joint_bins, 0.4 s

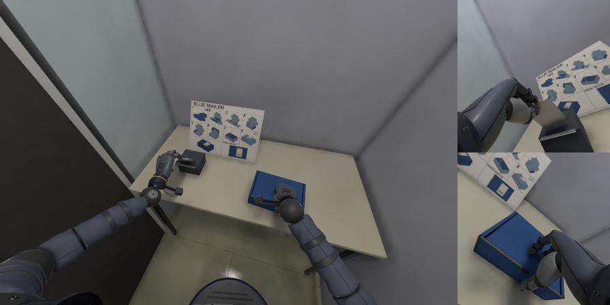R joints 0 20 -26 110 -15 -67 47, 489 -189 86, 16 -4 -99, 96 -20 17, 62, tips 11 -5 124, 21 67 125, 9 77 128, -13 63 121, -28 79 109. L joints 18 45 -49 89 -78 -32 135, 623 260 169, 79 -17 -59, -60 -3 -80, 0, tips 16 -42 123, 22 -52 125, 4 -54 125, -12 -54 121, -28 -50 109. Torso joints 816. Base. Camera 129 5 748, 69 4 -73, 5 -100 0

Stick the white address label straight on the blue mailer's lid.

128 128 128 128 128 128 128 163 128 128 128 128 128 128 128 128 128 128 128 128 128 128 128 128 130 129 132 133 128 123 0 128 128 128 128 128 128 128 128 128 128 128 128 128 128 128 128 128 128 128
